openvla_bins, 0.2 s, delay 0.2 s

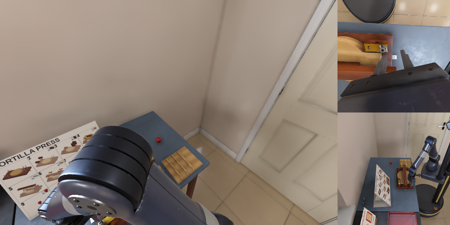R -303 429 507, 0 80 61, -55 51 -66, 40. Base. Camera 1566, 0 -79 -61

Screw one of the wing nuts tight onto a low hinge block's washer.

131 138 138 128 146 142 92 128 128 128
